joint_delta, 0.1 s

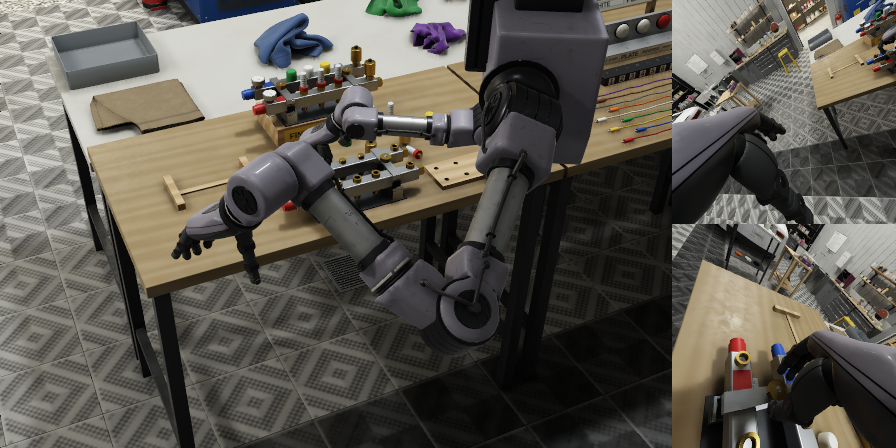R joints -7 16 101 8 -57 13, 451 -373 99, 1 0 -100, 99 -13 1, 37, tips 15 21 125, 23 73 125, 5 73 125, -11 40 66, -27 37 59. L joints 23 63 119 80 -86 -3, 480 400 458, 0 0 -100, -82 57 0, 96, tips 15 12 123, 26 -105 124, 5 -106 125, -16 -106 122, -40 -102 103. Torso joints 704. Base. Camera 202 1417 1335, 8 -79 -61, -99 -10 -1

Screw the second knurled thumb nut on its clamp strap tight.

R501553495662509324500t500500500i500500500m500500500r500500500l500500499 L500500500499500500500t500500500
